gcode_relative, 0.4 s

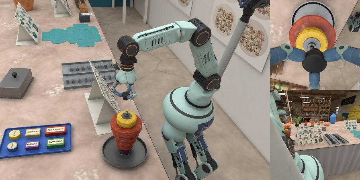R -74 -540 345, 0 0 -100, 50 86 0, 31, tips 0 -24 132, 20 11 132, -21 11 132. Base. Camera 722 -1127 1060, -64 52 -56, 59 80 6

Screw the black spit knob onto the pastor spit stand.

G91 G1 X0.0 Y0.0 Z0.0 A0.0 B0.0 C0.0 S16.1
M100 (base) 26.7 -8.3 0.0
